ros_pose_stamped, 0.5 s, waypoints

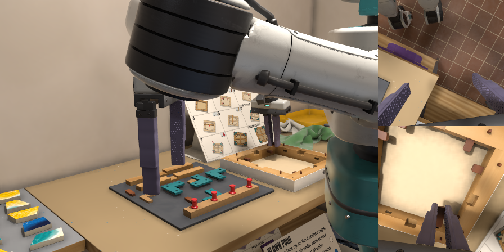R 265 -647 78, -11 -17 -98, 92 -40 -4, 15. L 405 151 241, 0 0 -100, 0 100 0, 128. Base. Camera 206 727 458, 26 -94 -23, -97 -26 -2
right_pose: {position: {x: 0.2654, y: -0.6469, z: 0.0782}, orientation: {x: 0.831, y: 0.547, z: -0.093, w: 0.040}}
right_gripper: {position: 0.0148}
left_pose: {position: {x: 0.4048, y: 0.1511, z: 0.2408}, orientation: {x: 0.000, y: 1.000, z: 0.000, w: 0.000}}
left_gripper: {position: 0.1280}
base: {forward: 0.0000, left: 0.0000, turn_left: 0.000}

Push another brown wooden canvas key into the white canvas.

right_pose: {position: {x: 0.2506, y: -0.6881, z: 0.0571}, orientation: {x: 0.875, y: 0.471, z: -0.101, w: 0.054}}
right_gripper: {position: 0.0004}
left_pose: {position: {x: 0.4052, y: 0.1508, z: 0.2409}, orientation: {x: 0.000, y: 1.000, z: 0.000, w: 0.000}}
base: {forward: -0.0001, left: 0.0001, turn_left: 0.000}
